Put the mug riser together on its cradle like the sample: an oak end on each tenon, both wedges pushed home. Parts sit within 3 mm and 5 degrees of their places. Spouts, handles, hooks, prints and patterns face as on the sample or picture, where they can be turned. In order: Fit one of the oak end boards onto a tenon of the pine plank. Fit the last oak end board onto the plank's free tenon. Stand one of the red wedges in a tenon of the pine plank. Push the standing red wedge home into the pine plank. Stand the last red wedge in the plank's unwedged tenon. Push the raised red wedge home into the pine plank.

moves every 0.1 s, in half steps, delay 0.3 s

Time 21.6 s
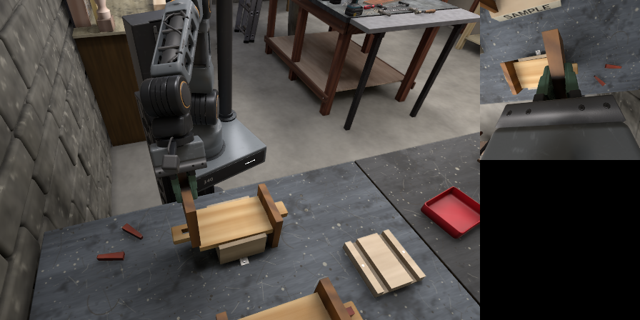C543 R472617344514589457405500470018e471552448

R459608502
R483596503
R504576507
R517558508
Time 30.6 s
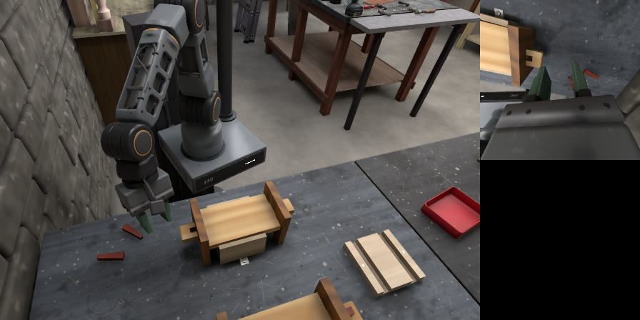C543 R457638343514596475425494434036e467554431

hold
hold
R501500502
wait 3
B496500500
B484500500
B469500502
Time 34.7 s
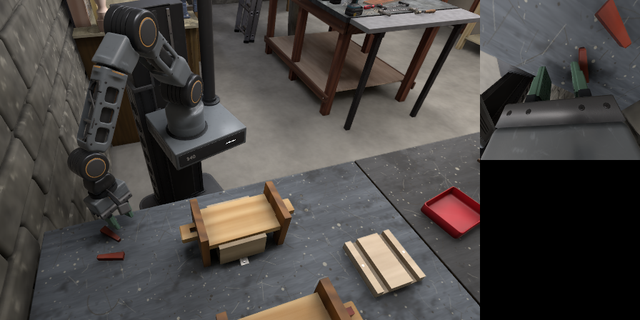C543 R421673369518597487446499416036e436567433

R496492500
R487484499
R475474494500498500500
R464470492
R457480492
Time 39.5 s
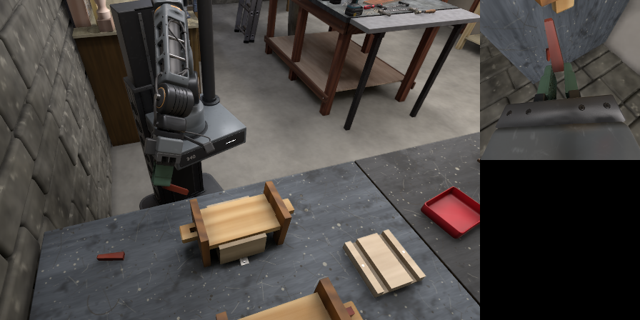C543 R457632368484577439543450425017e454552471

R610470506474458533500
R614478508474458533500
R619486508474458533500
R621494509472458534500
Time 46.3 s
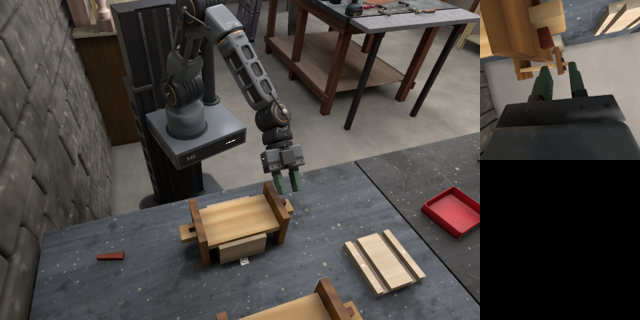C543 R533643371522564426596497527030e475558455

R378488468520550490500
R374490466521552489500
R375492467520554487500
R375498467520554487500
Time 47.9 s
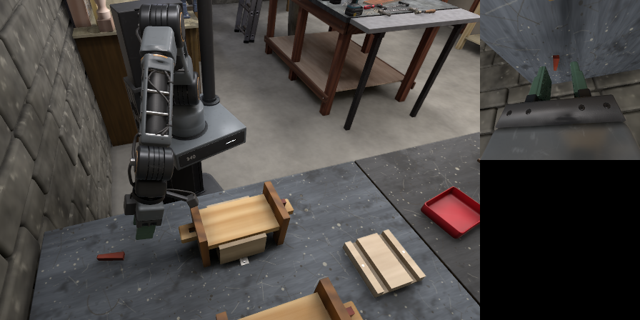C543 R442656349474595482533491406036e455566431

R478548495504512500500
R491538496502506499500
R497526499
R500512500
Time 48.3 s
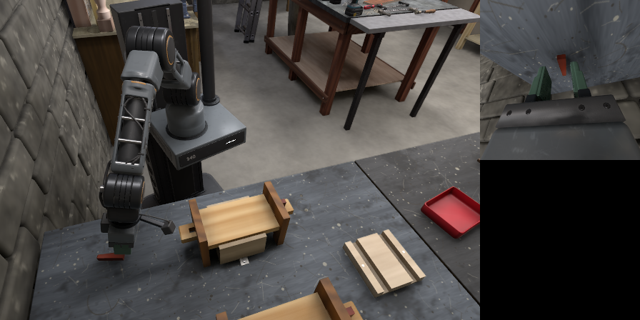C543 R431667346477597496511498401036e449574421

hold
hold
hold
hold
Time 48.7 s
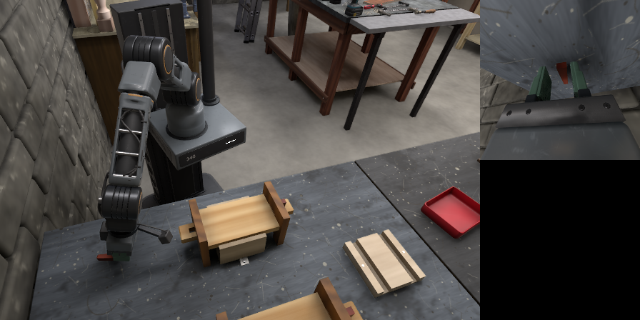C543 R429673346478597497508499400036e448578418

R502510499
R502522499501500502471
R501526497
R501522497
hold
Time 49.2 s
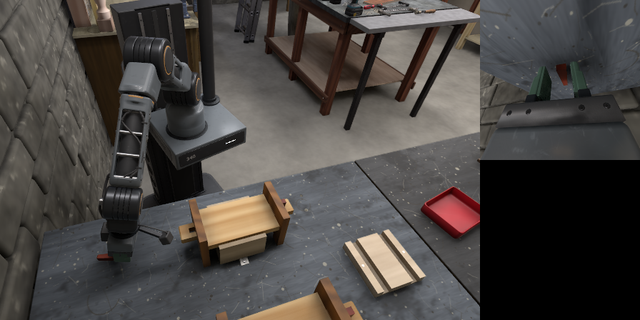C543 R430675346478597497508499400036e448578417

R502504499
hold
R500500500500500500492
R500500500500500500492
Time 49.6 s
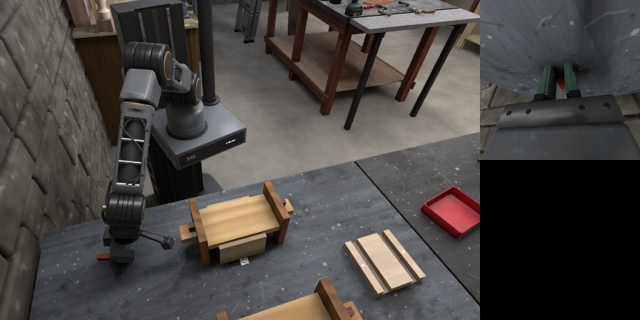C543 R430678345477597498508499400017e449580415

R500500500500500500492
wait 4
R500490500497500499500
R500476500494502499500
R504464500487506499500
R512460500480510498500
R521460503470518493500
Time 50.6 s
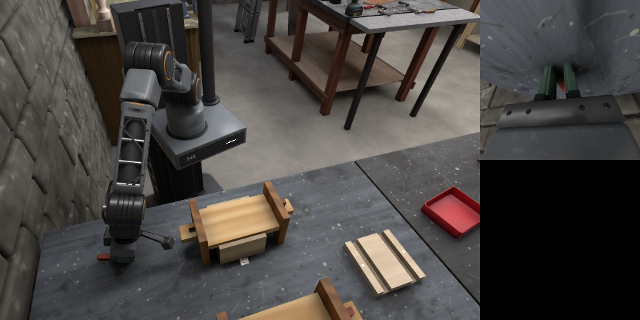C543 R430678345477597497508499400017e449580416

R529464505462526489500
R534466505458530482500
R537464503456530478500
R538462504455530474500
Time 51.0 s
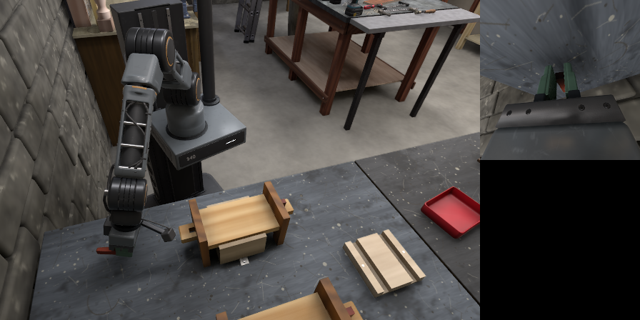C543 R432670345478596485500484401017e450573422

R536462505457530470500
R536462505460528466500
R536462505460526464500
R536462505461526461500
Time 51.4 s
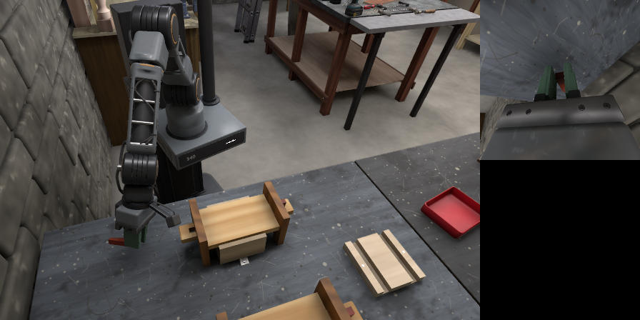C543 R440662346486590458475456414017e451564433

R536464505464524459500
R539464506467520455500
R540462508467516452500
R539460509469514451500
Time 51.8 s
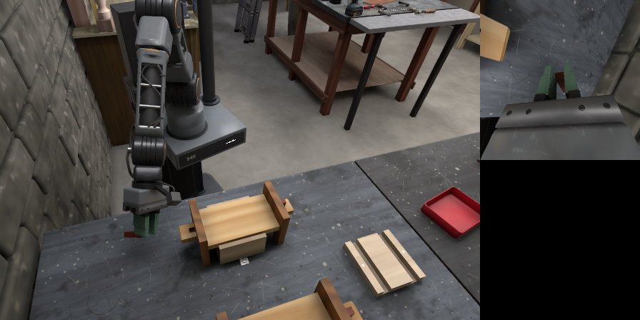C543 R448654347497576435446444437017e452559443

R538462507472514449500
R538462507474510448500
R536462508475508445500
R534462509477504446500
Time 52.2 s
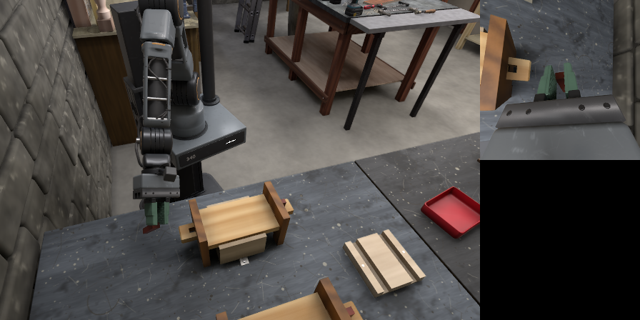C543 R456645349510556418422454459017e453556449

R533464507481502448500
R529472505487500456500
R525482506490498466500
R523504507497496476500
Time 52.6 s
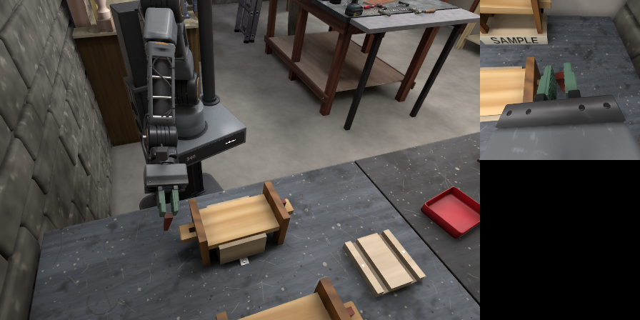C543 R464637350522534408406481471017e453556451

R524522508503496486500
R519526507506496494500
R513522506504496500500
hold
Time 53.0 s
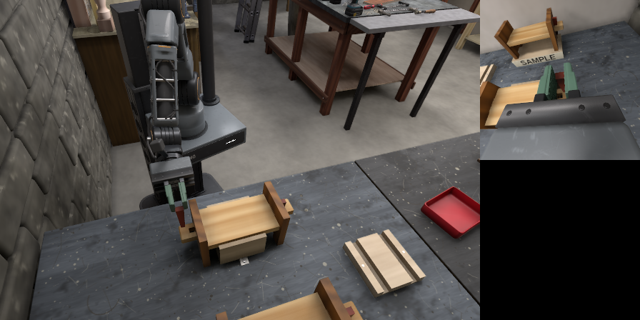C543 R469634352530520407405504470017e454556450

R503504501
R500502500
hold
hold
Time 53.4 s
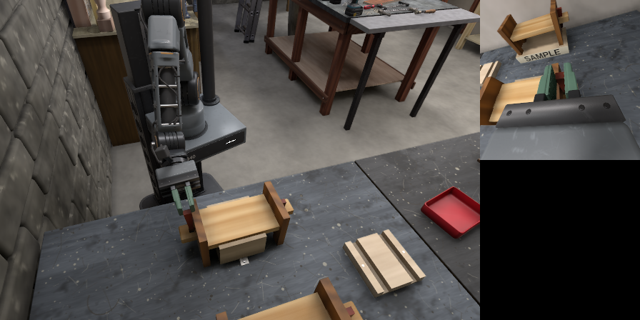C543 R472638353533522408406507468017e455557447

hold
R500506500
R503514501
R503520501
R500520500499500498500
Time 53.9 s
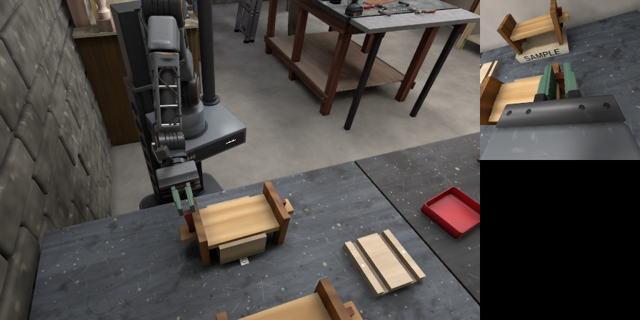C543 R472638353533522408406507468017e455557446

R500520500
R500520500
hold
hold
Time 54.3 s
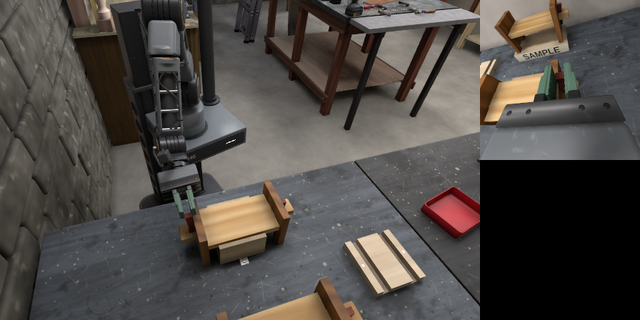C543 R473641353533521408406508468017e455559443

hold
hold
hold
R500500500500500500500
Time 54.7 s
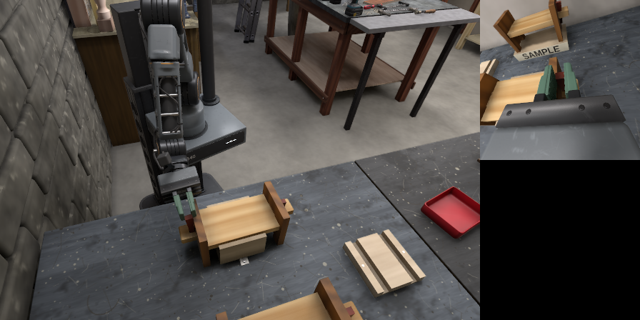C543 R473643353533520408406508468017e455560441

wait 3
R502500499500500500513
hold
hold
R500500500
hold
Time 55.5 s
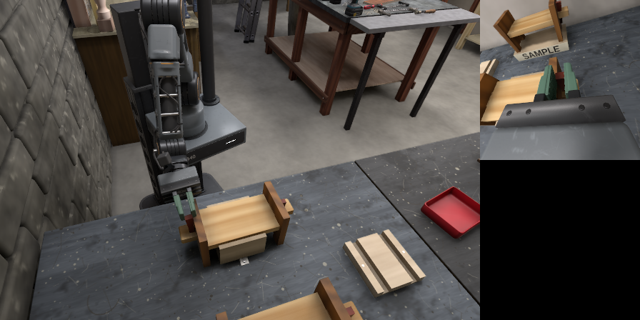C543 R473643353533520408406508468017e455559441

hold
R500498500
R500492500504500502500
R500486500507500503500
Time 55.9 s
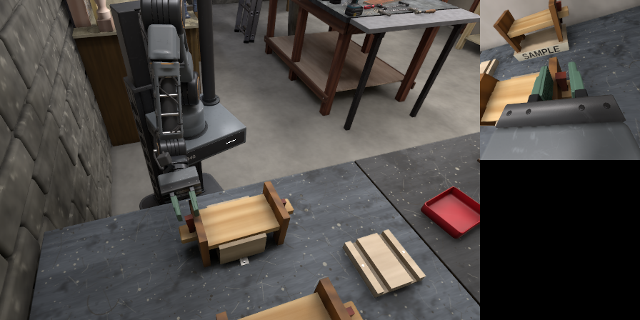C543 R473643353533520408406508468030e455560441

R497480499508500505500
R495480496511500507500
R492488491521500511500
R490496488527498516500
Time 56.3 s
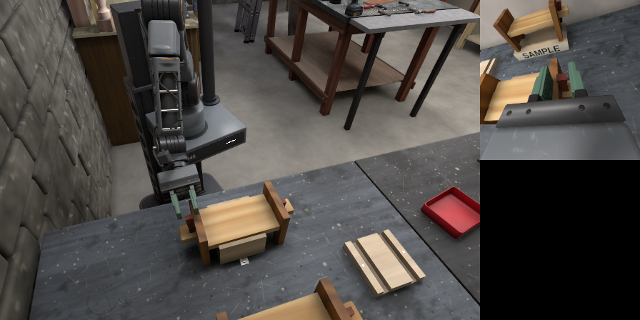C543 R473641353533524409406507468030e455558444

R487500487531498519500
R485500488530500517500
R488504489523500514500
R492510491514500510500
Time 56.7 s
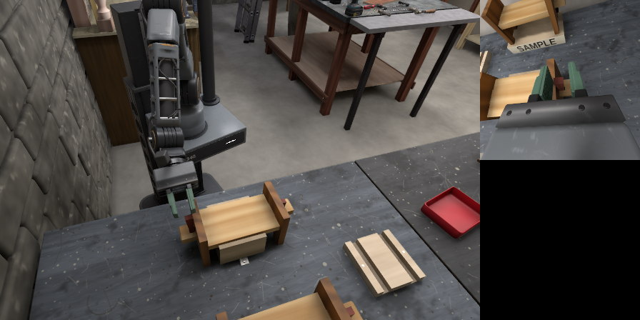C543 R471639351531541414405504468030e454556450

R495520496
R500526500503500501500
R501534502
R501536502
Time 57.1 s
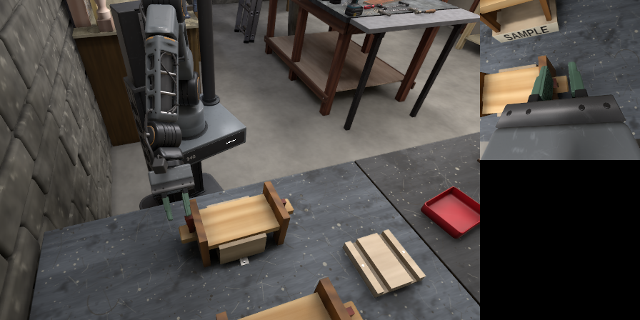C543 R469641349527555421405500468030e454556451

R501534502
R500528500
R500524500
R500520500
